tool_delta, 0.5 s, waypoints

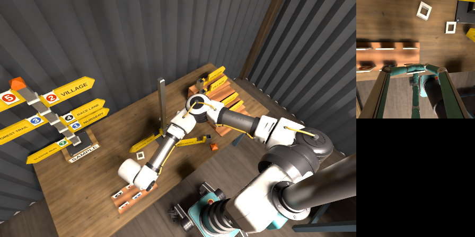R -126 1003 238, 13 99 10, 98 -14 12, 0, tips 0 -6 199, 5 1 199, -7 5 200. Base. Camera 1104, 3 84 53, 100 -3 0

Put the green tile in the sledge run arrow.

R689545449491505500507t500511496i485492493m518489492 B500500500
